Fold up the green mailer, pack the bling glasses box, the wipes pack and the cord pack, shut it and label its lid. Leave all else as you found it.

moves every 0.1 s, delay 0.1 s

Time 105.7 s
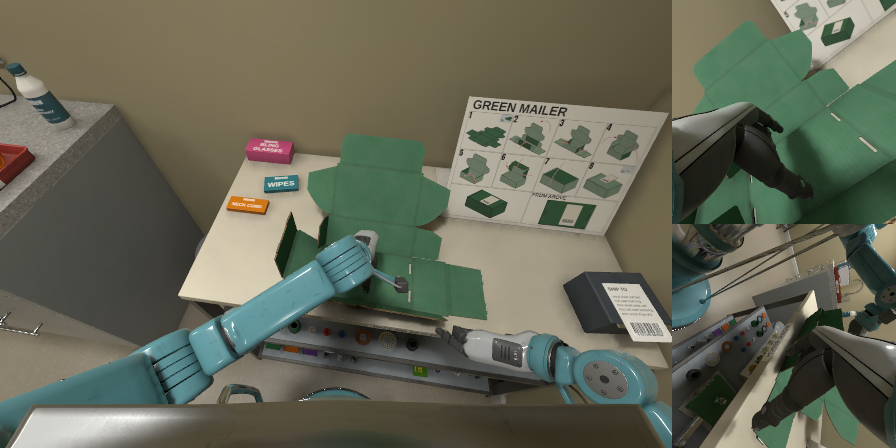C554 R564647283508587548401502514070t515488623i515601625m506544574e595593190 L517644319514599497483500402062t515506624i515401626m506456574e443607260 E500554

hold
L500500500
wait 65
L501517501
R501502502 L501533501
R503512513 L501533500
R505521523 L500522500
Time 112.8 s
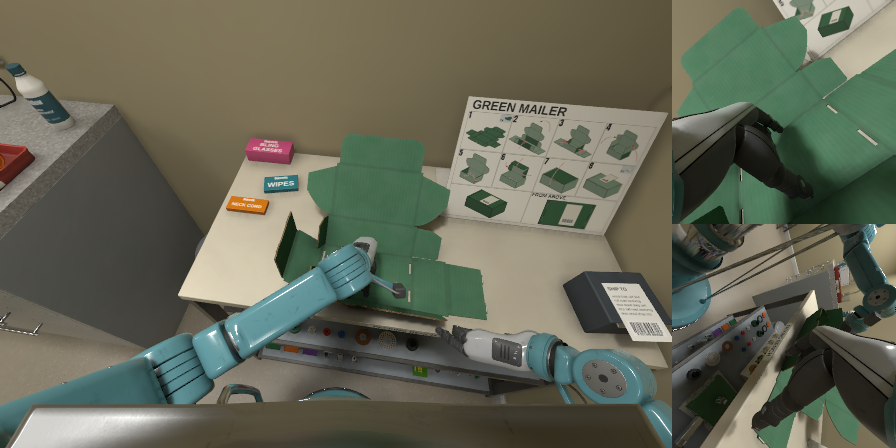C554 R565649285508587548401502514070t515488623i515601625m506544574e595594192 L517654319514599497483499402062t515506624i515401626m506456574e443608258 E500554

R504516520 L500512501
R503506511 L499512499
R502498508498500500500 Lt501496501
R503495512496500501500 Lt502495501i501499499
R502494515495500501500
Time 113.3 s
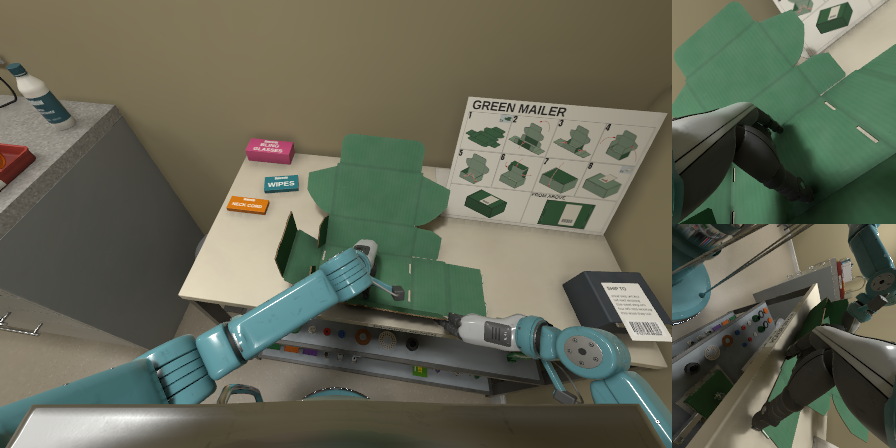C554 R566652293508588546401502514070t515488623i516601625m506544574e597598201 L518654320515599498482500402065t514508623i514402626m506456574e444608259 E500554

R500493516494500501500 Lt503494501
R496491520492501501500i499506498 L498512498t503493502i501499500
R492489523490503502500e499512534
R489490520488506502500i499507497e494512533 Lt503493502
R488493514486508503500i499505498 Lt504492502
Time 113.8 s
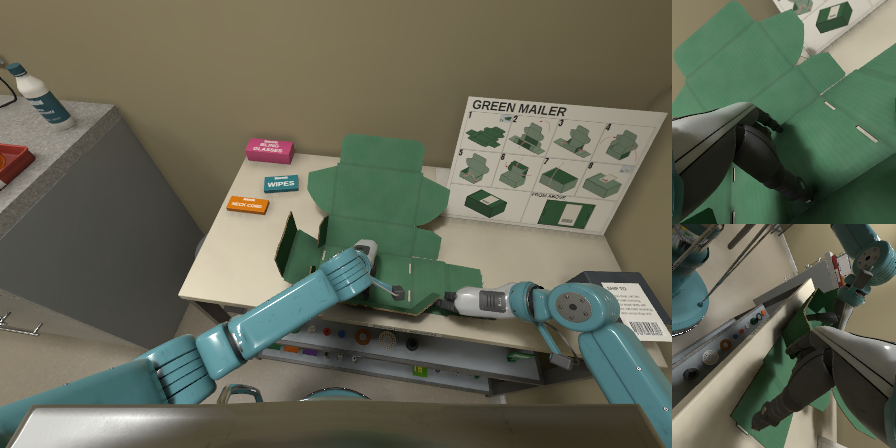C554 R563648301507595531402502517072t515488623i516605624m506544574e597602216 L518654320514599497482500402065t514508624i515401625m506456574e444608259 E500554

R487495510485510504500
R486497508485510504500 Lt504491502
R484498506485509504500i499503498
R483499504485509505500 Lt505491502
R483500502485510506500 Lt505490502i502500500
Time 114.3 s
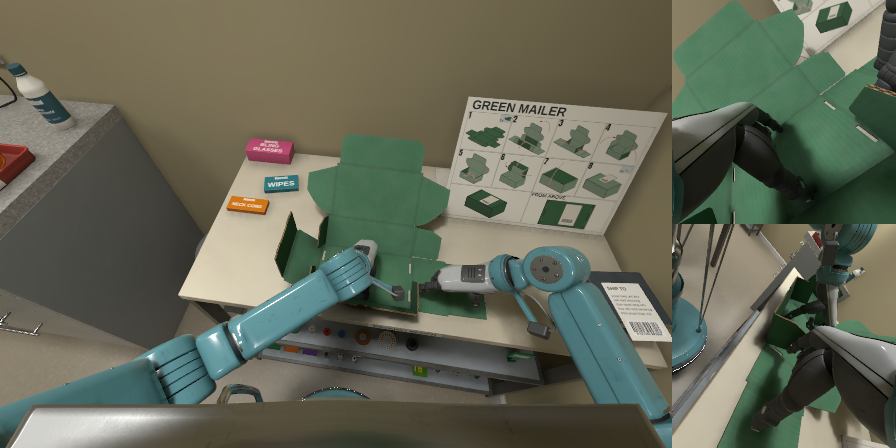C554 R555647303503600503406502533072t516488623i515605624m506544574e593606229 L518654320514599497482500402065t514508624i515401625m506456574e444608259 E500554

R484501501486510506500 Li502500501
R484503498486509507500 Lt505489502
R484504496487509507500
R482506492490507505500i500506498 Lt505489502i501501500
R481508489494505503500e485506491 Lt502489502i500504501
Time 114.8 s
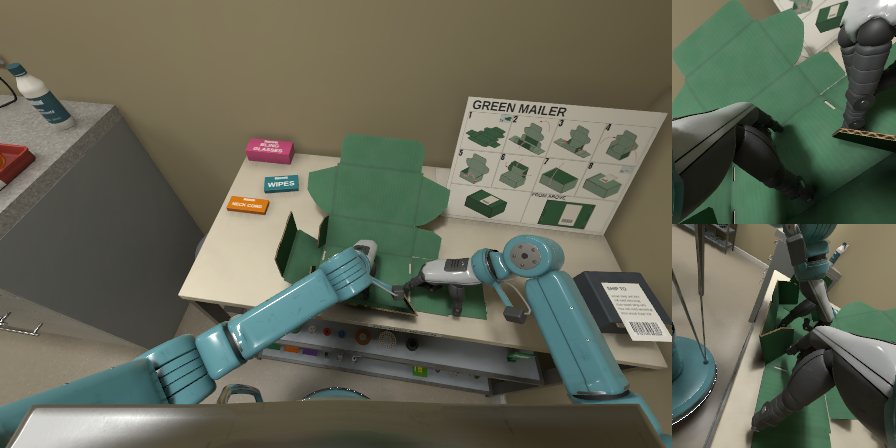C554 R546648301491598480412502548072t516488623i514605624m506544574e586609233 L518654320514599497482499402064t514507624i516400626m506456574e444608259 E500554

R485508488i501506498 Lt501482503i500513503m500500497
R492506492501501500500 Lt501476503i500521503
R504499503500500500500i501501499 L499512499501499501500t501478503i500518503m500500497
R514493513499499501500i501499500 Lt502472502i501524502m500500497
R519492516503496498500i501498501 Lt502473501i501521501m500500497
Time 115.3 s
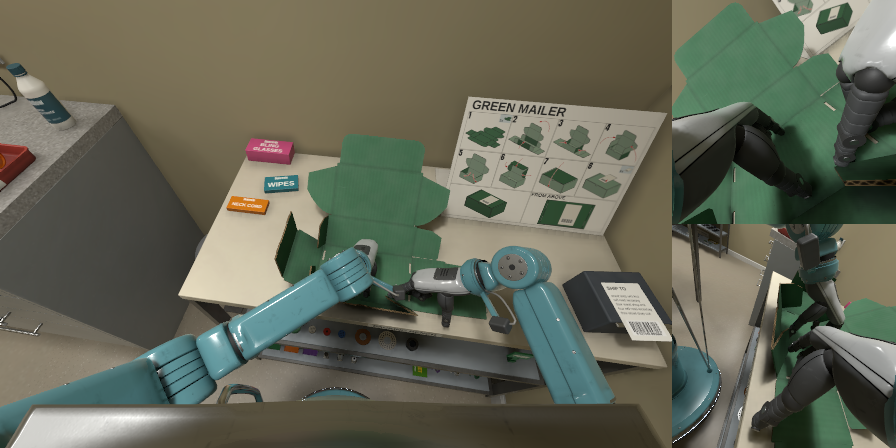C554 R544648299489597479413501550074t516488623i515609622m506544574e585610231 L518654321514599498483500402055t513503625i515409628m506456570e444608259 E500554

R519494512509492495500i501498501 L497514498t502473501i501520501m500500497
R518496507513490493500 Lt502478500i501515500m500500497
R518498504515490493500i500498501 Lt502486500i501507500m500500497
R518500502515490494500i500498501 Lt501493500i500501500m500500497
R518501501514491495500 Lt501500500i500496499m500500497
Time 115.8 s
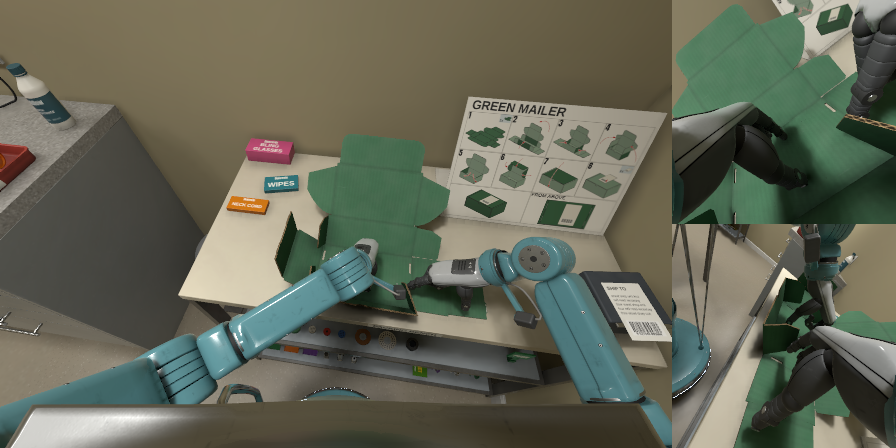C554 R554647303502600500406502535073t516488623i516607623m506544574e592607230 L518653321514599498483500402039t514491626i515418628m506456565e444608259 E500554

R517502501508496496500 Lt501504500i500493499
R515504502501501499500 Lt501507500i500490499m500499498
R513506504494507501500 Lt501509500i500490499m500499500
R511506506488511502500e496503512 Lt501509499i500493499m500500502
R510505507486512503500 Lt501509499i500495499m500501504
